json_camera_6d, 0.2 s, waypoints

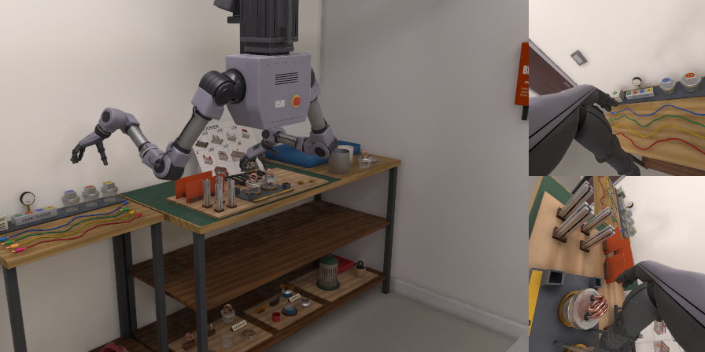R -52 -39 2800, -4 76 64, -100 2 -8, 96, tips 15 -12 123, 26 106 124, 5 106 125, -11 40 71, -27 37 64. L -695 -62 2267, -7 93 37, 98 13 -15, 96, tips 15 12 123, 26 -105 124, 5 -106 125, -16 -106 122, -40 -102 103. Base. Camera 897, 0 -96 -28
{"right": {"position": [-0.052, -0.039, 2.800], "rotation": [0.078, 0.645, -0.760, -0.996, 0.021, -0.084], "gripper": 0.096, "thumb": [0.015, -0.012, 0.123], "index": [0.026, 0.106, 0.124], "middle": [0.005, 0.106, 0.125], "ring": [-0.011, 0.040, 0.071], "little": [-0.027, 0.037, 0.064]}, "left": {"position": [-0.695, -0.062, 2.267], "rotation": [0.184, -0.356, 0.916, 0.981, 0.131, -0.146], "gripper": 0.096, "thumb": [0.015, 0.012, 0.123], "index": [0.026, -0.105, 0.124], "middle": [0.005, -0.106, 0.125], "ring": [-0.016, -0.106, 0.122], "little": [-0.040, -0.102, 0.103]}, "base": [0.000, 0.000, 0.000]}

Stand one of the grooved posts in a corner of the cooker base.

{"right": {"position": [-0.052, -0.039, 2.800], "rotation": [0.078, 0.645, -0.760, -0.996, 0.022, -0.084], "gripper": 0.096, "thumb": [0.015, -0.009, 0.124], "index": [0.025, 0.105, 0.125], "middle": [0.005, 0.106, 0.125], "ring": [-0.011, 0.040, 0.066], "little": [-0.027, 0.037, 0.060]}, "left": {"position": [-0.695, -0.062, 2.267], "rotation": [0.184, -0.356, 0.916, 0.981, 0.131, -0.146], "gripper": 0.096, "thumb": [0.015, 0.012, 0.123], "index": [0.026, -0.105, 0.124], "middle": [0.005, -0.106, 0.125], "ring": [-0.016, -0.106, 0.122], "little": [-0.040, -0.102, 0.103]}, "base": [0.000, 0.000, 0.000]}
